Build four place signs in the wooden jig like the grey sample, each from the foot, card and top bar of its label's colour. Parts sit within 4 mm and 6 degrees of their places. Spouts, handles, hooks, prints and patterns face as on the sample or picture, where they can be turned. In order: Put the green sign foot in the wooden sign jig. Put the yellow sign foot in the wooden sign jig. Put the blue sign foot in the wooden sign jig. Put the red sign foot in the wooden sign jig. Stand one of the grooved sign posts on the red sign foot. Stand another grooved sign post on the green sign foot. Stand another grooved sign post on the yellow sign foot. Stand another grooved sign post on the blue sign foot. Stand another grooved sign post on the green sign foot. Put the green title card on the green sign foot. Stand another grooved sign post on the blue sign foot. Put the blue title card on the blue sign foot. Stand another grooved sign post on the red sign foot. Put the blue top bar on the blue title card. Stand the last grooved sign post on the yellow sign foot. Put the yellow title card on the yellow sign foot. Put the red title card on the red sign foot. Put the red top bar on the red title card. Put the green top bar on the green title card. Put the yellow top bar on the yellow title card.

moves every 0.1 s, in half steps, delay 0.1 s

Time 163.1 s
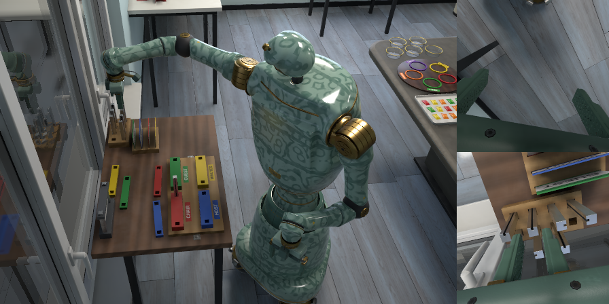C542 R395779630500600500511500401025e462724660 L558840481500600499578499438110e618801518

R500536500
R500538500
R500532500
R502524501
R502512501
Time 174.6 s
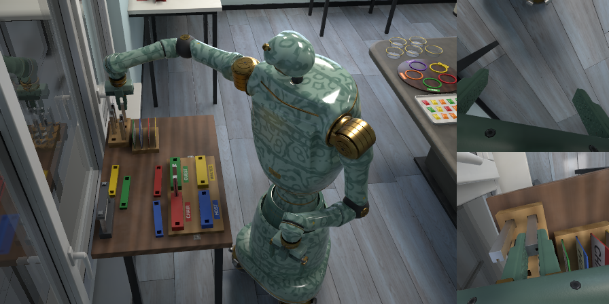C542 R394790640501600500599499511013e463726661 L558840481501600499578499438110e618801518

R503442499500494500500
R506424496498486499500
R516414485498476499500
R529416472500470500500
R549434454500468500500
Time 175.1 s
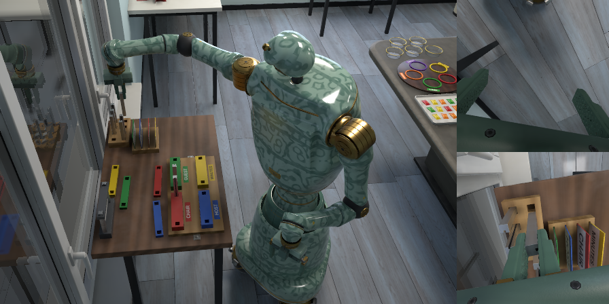C542 R397771638500600499597500524013e465723663 L558840481501600499578499438110e618801518

R563456438500468500500
R568480429501468498500
R571498426501468498500
R571506426499468497500
R574508425499466497500
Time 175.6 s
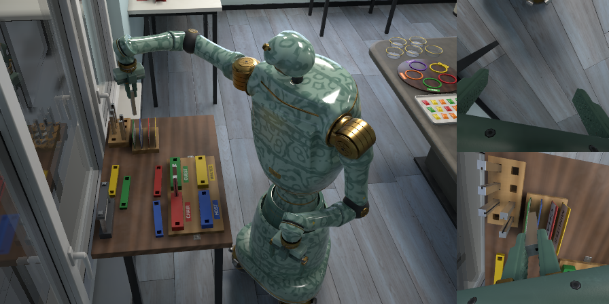C542 R414763620500600501585500553013e469723666 L558840481501600499578499438110e618801518

R574510425499466497500
R574510425499468497500
R575508423498468499500
R574508425498468499500
R575510423501466498500
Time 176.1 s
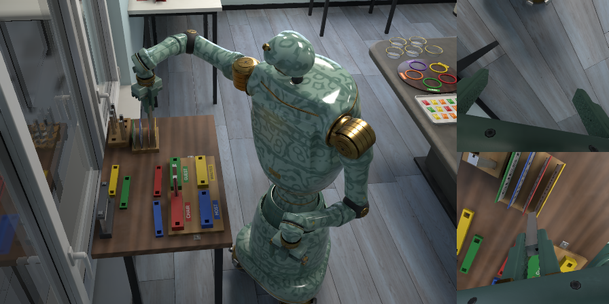C542 R434766599500600500564500577013e465723663 L558840481501600499578499438110e618801518

R574510425501466498500
R575508423499466497500e460500452
R574508425499468497500e460496445
R571508426498468499500
R574508425499468497500
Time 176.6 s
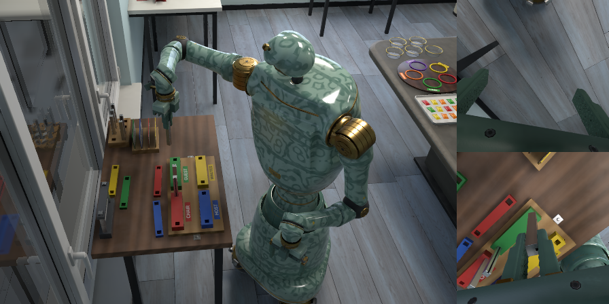C542 R454768579500600500537500593013e454724648 L558840481501600499578499438110e619801518

R574508425501468498500
R573508426500468500500
R573512426498466499500
R571518428499468497500
R564530434499470497500
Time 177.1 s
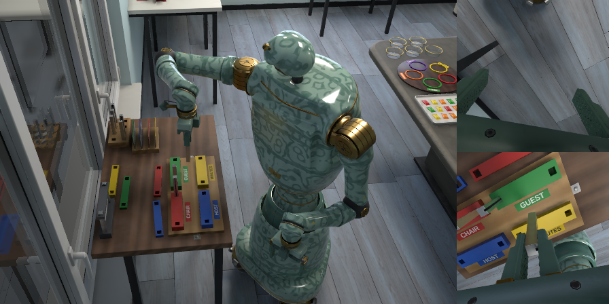C542 R473771558500600501506499600013e445725621 L558840481501600499578499438110e619801518

R554538445498472499500
R535542468500482500500
R513536488500494500500
R503520497498498499500
R502506501
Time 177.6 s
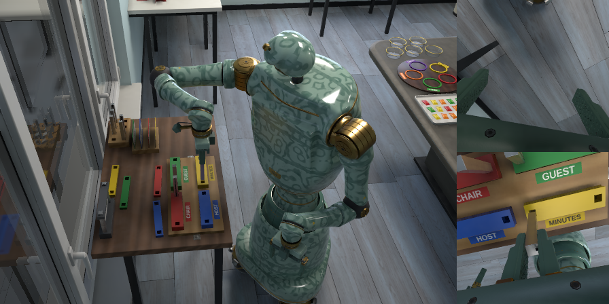C542 R483780548500600501490499599013e444732609 L558840481501600499578499438110e619801518

hold
R500500500
hold
hold
R502506501
R502514501
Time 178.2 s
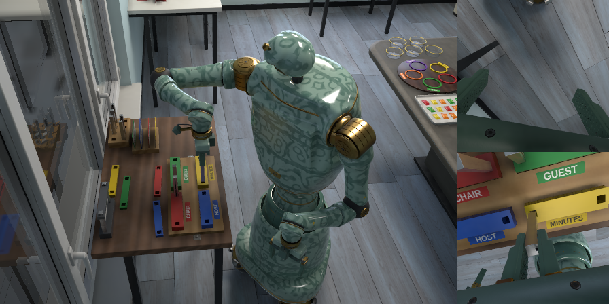C542 R483781548500600500489500599013e444733609 L558840481500600499578499438110e619801518

R499518502
R499516502
hold
R500504500
hold
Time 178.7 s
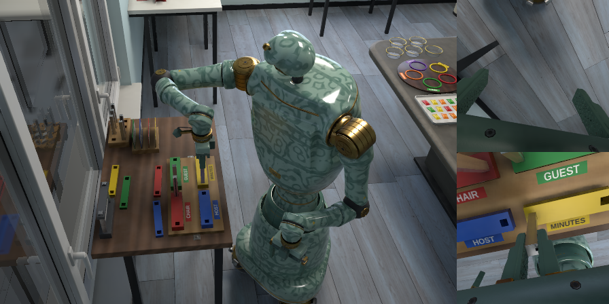C542 R483784548500600500489500599013e444735610 L558840481500600499578499438110e619801518

hold
R500510500
R500516500
R502520501
R500524500
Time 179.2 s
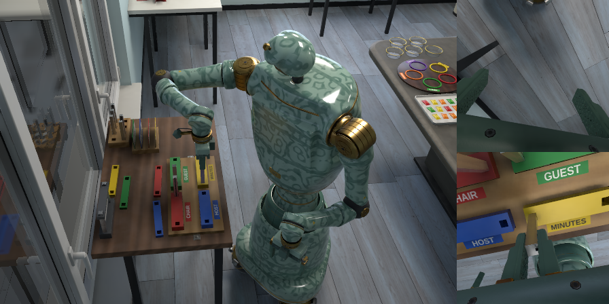C542 R483786548500600500489500599013e445736610 L558840481500600499578499438110e619801518

R500526500
R500526500
R500520500
hold
hold
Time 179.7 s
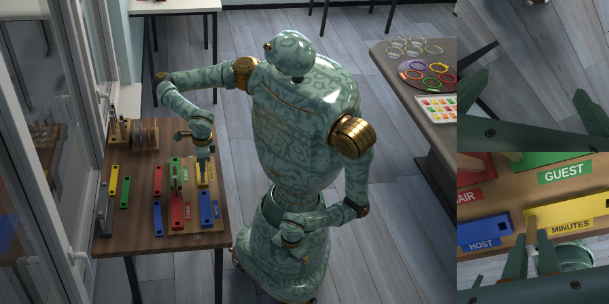C542 R483789548500600500489500599013e445738610 L558840481500600499578499438110e619801518

R499510502
R499504502501500498515
hold
R502502501
hold
hold
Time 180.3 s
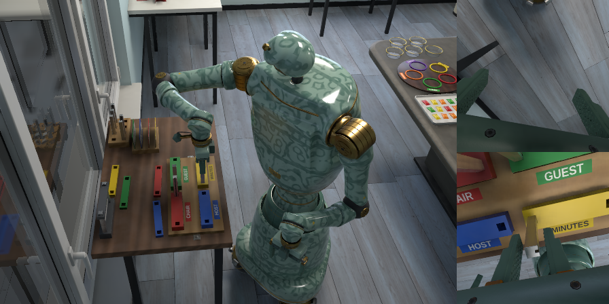C542 R483789548501600501489499599028e445738610 L558840481500600499578499438110e619801518

hold
R500484500
R497464501
R488446509
R475440521
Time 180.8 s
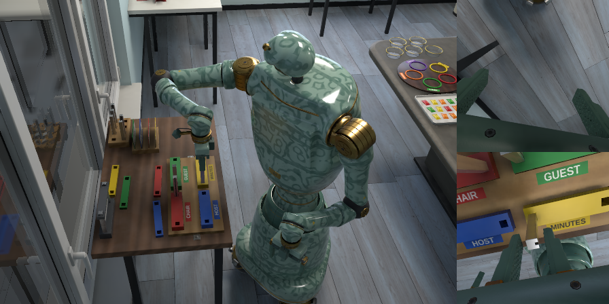C542 R482782549501600500489500599028e444733611 L558840481500600499578499438110e619801518

R450454539
R427472555
R418486562
R418494562501500503497
R416498563501500503500
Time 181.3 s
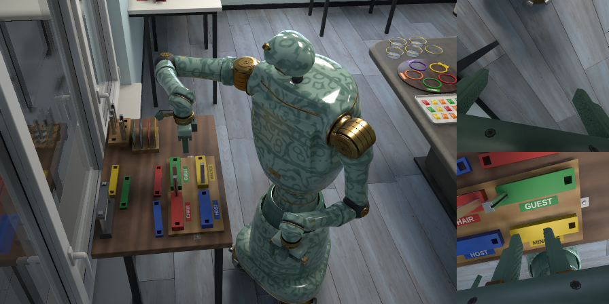C542 R463775563501600500489500599025e448728634 L558840481500600499578499438110e619801518

R416500561
R416500563
R416500563
R416500563
R416500561
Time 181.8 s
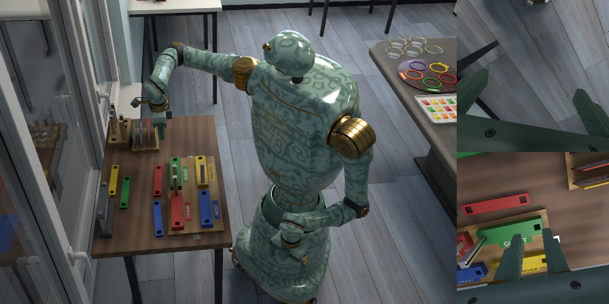C542 R439775581501600500489500599025e456727651 L558840481500600499578499438110e619801518

R417498559
R416498561
R417500559
R416500561
R419500560
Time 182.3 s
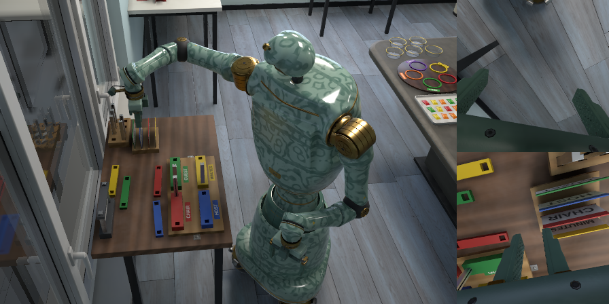C542 R416775598501600500489500599025e459726656 L558840481500600499578499438110e619801518

R416500561
R416500561
R417502559
R422506557
R431512550502500501500
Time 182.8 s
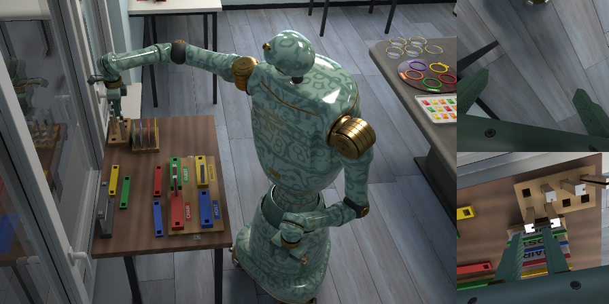C542 R393775615501600500489500599025e456728651 L558840481500600499578499438110e619801518

R456520529
R482524508
R494516500
hold
R501500498
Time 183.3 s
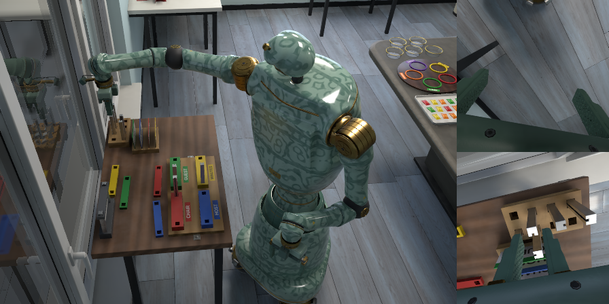C542 R387780619501600501489500599025e453730647 L558840481501600499578499438110e619801518

hold
R500502500
R500512500
R501524498
R501534498
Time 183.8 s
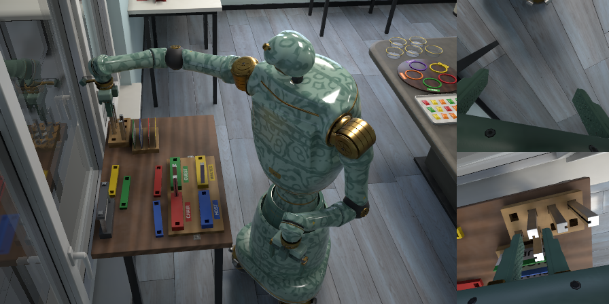C542 R387783619501600501489499599025e454731647 L558840481500600499578499438110e619801518

R502538501
R502534501
R500522500
R500510500
hold
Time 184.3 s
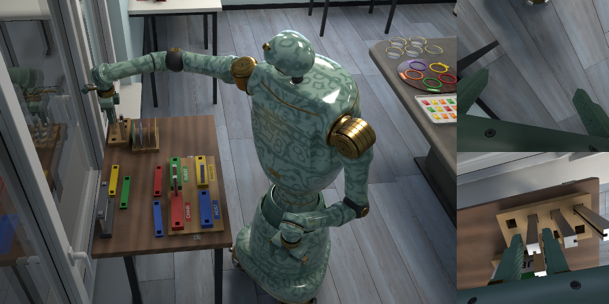C542 R387790619501600501489499599025e454733646 L558840481501600499578499438110e619801518

hold
R502500501500500500475
hold
hold
hold
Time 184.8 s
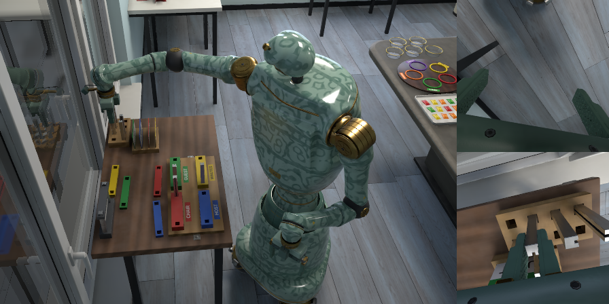C542 R387791619501600501489499599013e454733647 L558840481501600499578499438110e619801518

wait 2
R499482502
R499464502
R500442500500506500500
R502422501500514500500
R503410499500522500500
